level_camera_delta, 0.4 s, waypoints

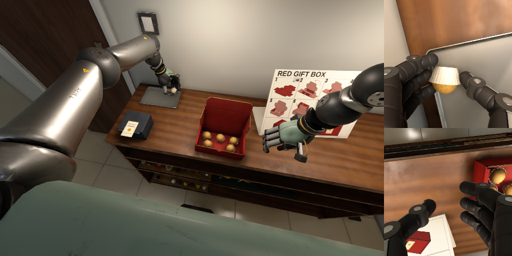R 302 471 247, -12 99 11, -97 -14 20, 31, tips 0 -25 145, 23 24 147, 0 24 147, -23 24 147. L -111 571 668, 30 94 12, -44 25 -86, 34, tips 0 23 144, 23 -21 145, 0 -28 147, -23 -22 146. Base. Head 11 55. Camera 605, 0 82 57, 100 0 0

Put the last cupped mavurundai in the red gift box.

R500500500500500500501t500500500i500501500m500500500r500500500 L500454499500500500485t500495498i500501500m500510498r500503500 B500500500 E499499
